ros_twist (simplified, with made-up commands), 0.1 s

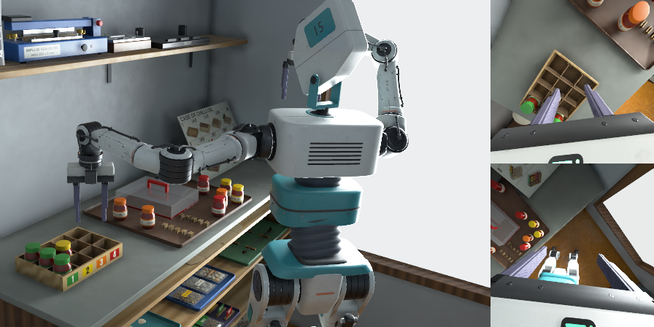R 436 -63 1278, 0 0 -100, 0 -100 0, 128. L 57 699 981, -1 1 -100, 6 -100 -1, 62. Base. Camera -1414 636 1679, 91 -25 -33, -23 -97 8

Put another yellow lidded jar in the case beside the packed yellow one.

right_twist: {linear: {x: 0.000, y: 0.000, z: 0.000}, angular: {x: 0.00, y: 0.00, z: 0.00}}
right_gripper: {position: 0.128}
left_twist: {linear: {x: 0.149, y: -0.181, z: -0.003}, angular: {x: 0.00, y: 0.00, z: 0.00}}
left_gripper: {position: 0.062}
cmd_vel: {linear: {x: 0.000, y: 0.000}, angular: {z: 0.00}}
